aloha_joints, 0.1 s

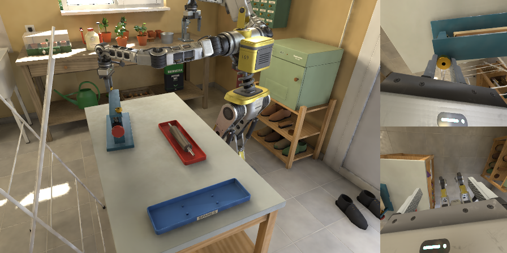R joints 126 3 -100 67 -54 97 -117, 436 31 412, 0 0 -100, 0 -100 0, 110. L joints 65 76 -51 45 75 -96 -167, 357 687 197, 0 0 -100, -73 68 0, 30. Torso joints 429. Base. Camera -907 1183 720, 66 -56 -51, -65 -76 0
[1.140, 1.334, -0.893, 0.778, 1.315, -1.679, -2.921, 0.27, 2.197, 0.044, -1.751, 1.169, -0.941, 1.689, -2.036, 1.00, 0.429, 0.000, 0.000, 0.000]

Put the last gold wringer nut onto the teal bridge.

[1.135, 1.335, -0.891, 0.781, 1.318, -1.676, -2.915, 0.38, 2.197, 0.044, -1.751, 1.168, -0.941, 1.690, -2.036, 1.00, 0.429, 0.000, 0.000, 0.000]
